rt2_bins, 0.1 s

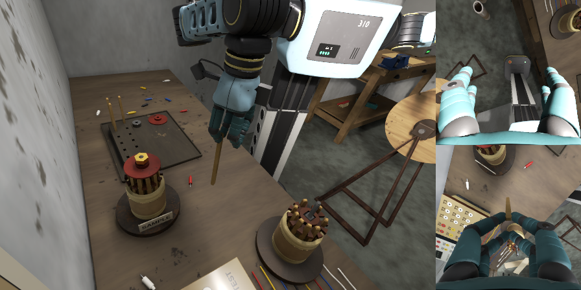R 491 -394 1138, -1 0 -100, -85 52 0, 4, tips 19 -10 130, 19 11 131, -19 7 130, -19 -4 130. L 421 150 1259, 1 0 -100, 0 -100 0, 112, tips 19 66 131, 19 -66 131, -19 -66 131, -19 66 131. Base. Camera 819 -469 1390, -76 13 -63, 7 99 11

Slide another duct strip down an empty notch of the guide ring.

0 137 145 131 130 128 119 255 128 128 128 128 128 128 128 128 128 128 128 128 128 128 128 128 128 128 0 128 128 128 128 128 128 128 128 128 128 128 128 128 128 128
